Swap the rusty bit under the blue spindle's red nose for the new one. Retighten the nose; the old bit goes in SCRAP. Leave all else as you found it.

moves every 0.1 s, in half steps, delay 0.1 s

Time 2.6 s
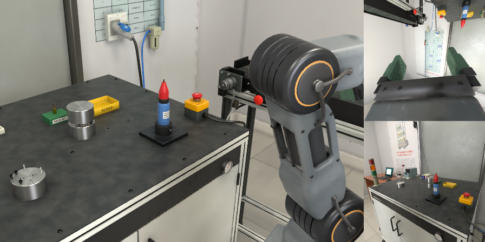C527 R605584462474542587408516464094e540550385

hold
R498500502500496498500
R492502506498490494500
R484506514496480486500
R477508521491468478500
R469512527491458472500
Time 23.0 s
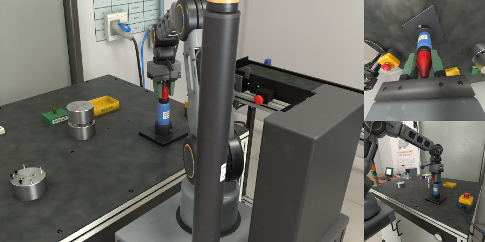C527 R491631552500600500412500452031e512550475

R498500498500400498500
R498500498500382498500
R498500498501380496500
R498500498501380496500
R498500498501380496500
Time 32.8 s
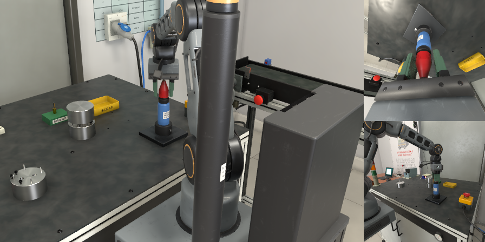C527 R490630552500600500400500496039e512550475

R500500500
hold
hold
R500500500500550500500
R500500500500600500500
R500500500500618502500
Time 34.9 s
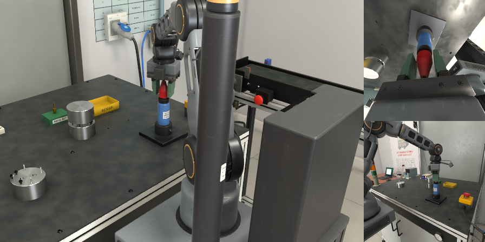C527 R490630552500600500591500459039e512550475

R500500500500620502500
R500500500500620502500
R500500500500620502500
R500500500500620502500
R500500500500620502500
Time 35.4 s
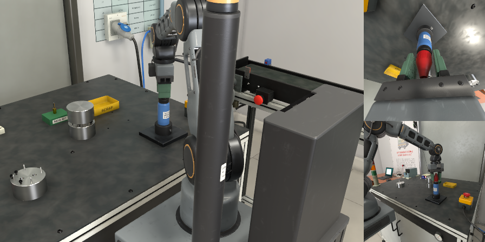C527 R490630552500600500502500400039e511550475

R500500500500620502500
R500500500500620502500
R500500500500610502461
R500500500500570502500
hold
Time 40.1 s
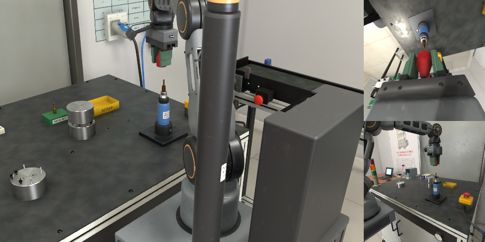C527 R487603551500600500440500580031e512548469

R443540483500552502500
R441568482498562502500
R443584482498570502500
R447590483500574502500
R449590485500576502500
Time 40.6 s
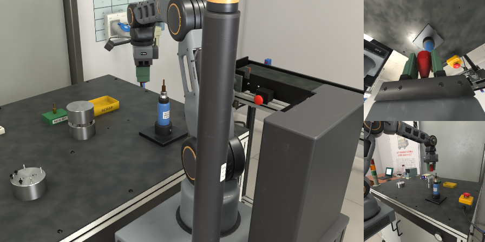C527 R473618546500600500491500600031e508549470

R451592484500576502500
R454596486500574502500
R456598486500570502500
R458596488500564502500
R460596487500558502500
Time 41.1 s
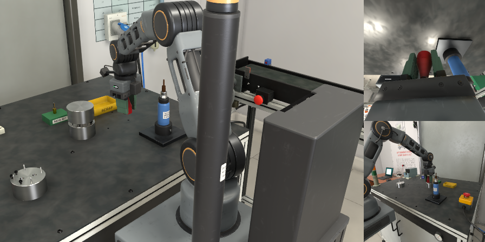C527 R460644542501600500556500583031e500554476

R464594489500550502500
R477580493500538502500
R488564498500526502500
R496544499
R500526498500504500500
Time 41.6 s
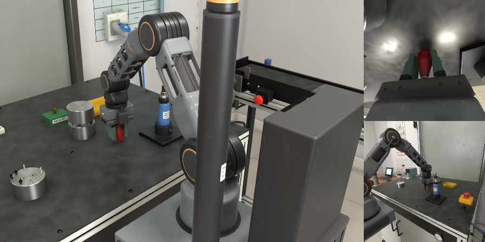C527 R453666540500600500582500557031e491562484

R500512500
hold
hold
R500500500
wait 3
R500500500500500500510
hold
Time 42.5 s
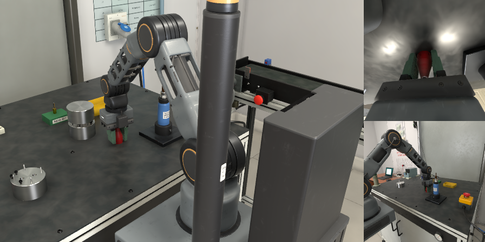C527 R453667540500600500583500556031e491563485

hold
hold
hold
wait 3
R500486500
R500468500
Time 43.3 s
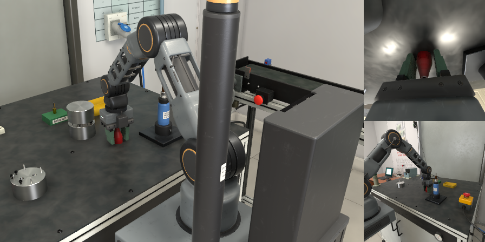C527 R453667540500600500583500556041e491563485

R502440500
R504416501502502502489
R513400504509506507500
R525396507518512512500
R540400509522516513500
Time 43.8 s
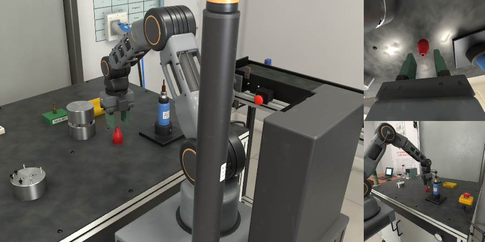C527 R454650541498600503584500555041e496556478

R552406513524518515500
R563412518528520516500
R571420519530520514500
R577426520530520512500
R580432521528518510500
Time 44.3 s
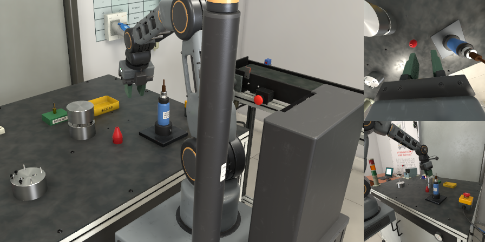C527 R469624544487595529592500540030e512545459

R582442521525516509500
R578456522521512505500
R553480519512508502500
R528500516
R512506511502502500500
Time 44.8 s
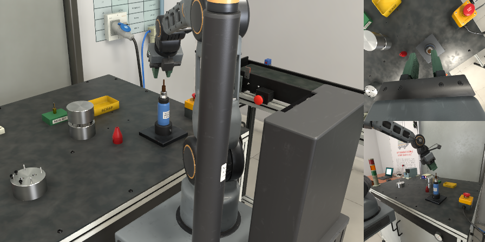C527 R489611550486586550596500528030e519543446

R505502503
hold
hold
R499512504
R497526510
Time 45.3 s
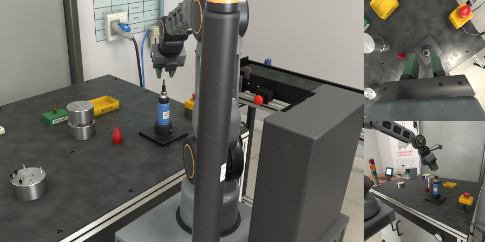C527 R491612551486585551596500527030e519543447

R494544519
R495556523
R495550521
R498532512
R499514504
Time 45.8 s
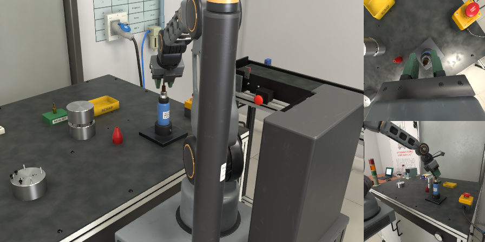C527 R490623555486585550596500527030e517544455

hold
R500500500
hold
R500500500500500500470
hold
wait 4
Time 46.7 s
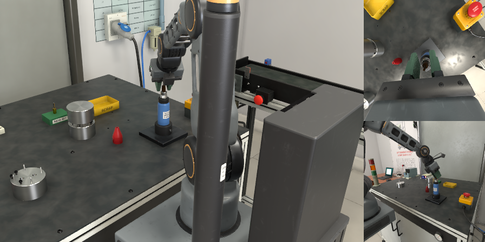C527 R490625556486585551596500527020e517544457

hold
hold
R500498500
R500490500
R500480500
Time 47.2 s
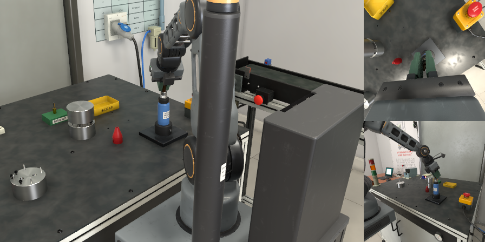C527 R490625556486585551596500527010e517544457

R500470500
R500462500
R500458500
R500460500
R500474500
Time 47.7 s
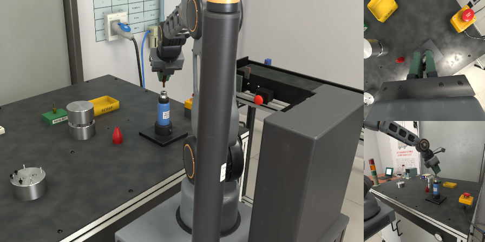C527 R490615556486585551596500527010e517544453

hold
hold
hold
R500486500
R500474502
R494470503
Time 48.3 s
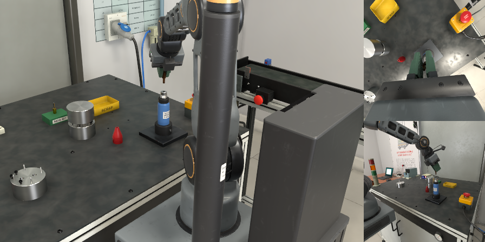C527 R490612556486585551596500527010e518543452

R483478508500498500500
R458496518500496500500
R437518529498494500500
R422534537498492500500
R417542540500488500500
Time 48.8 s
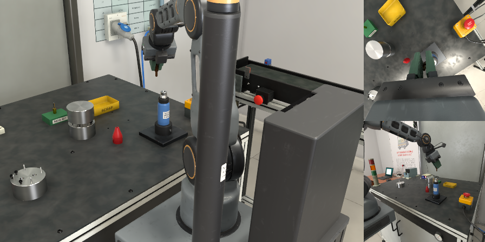C527 R481610560485586550596500529010e515544457

R415548540500486500500
R415550540500486502500
R415550540500486502500
R415550540500486500500
R417552542498486500500
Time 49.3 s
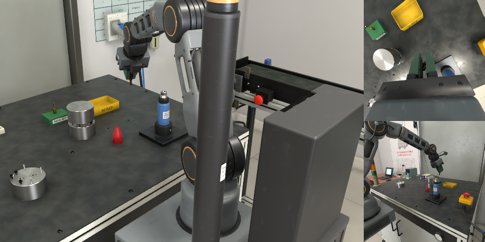C527 R459622571479586547592500540010e504552475

R419554543498486500500
R425550542500488500500
R433546541502490500500
R450532535
R471520524500498502500
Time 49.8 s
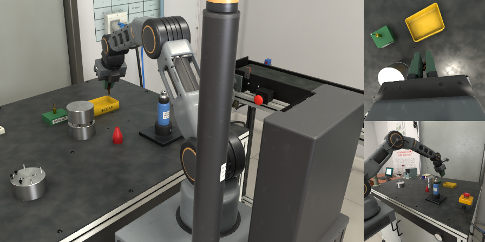C527 R438636583475587543586500550010e492567491

R489506512
hold
R500500500
hold
R498502502
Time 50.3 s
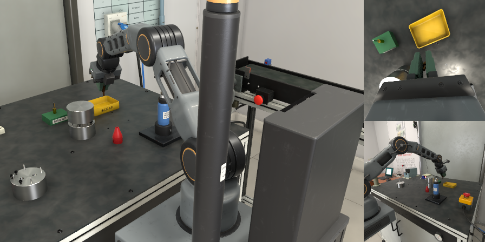C527 R434639586474587543586500551010e489572494

R493508511
R487516524502500500500
R474534544504500501500
R465552557506500503500
R464564559507500505500
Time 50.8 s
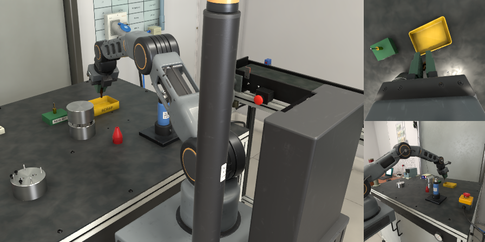C527 R430645593474586544586500551010e486579498

R469562553507500505500
R479548535506500503500
R487530520
R493512509
hold
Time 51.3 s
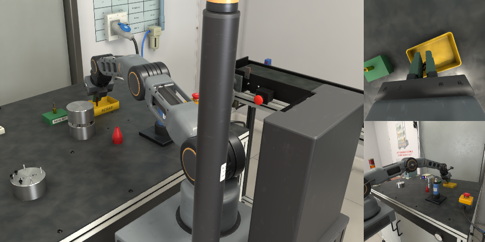C527 R424657603472583548586500551010e481600507

hold
hold
R500500500500500500512
hold
hold
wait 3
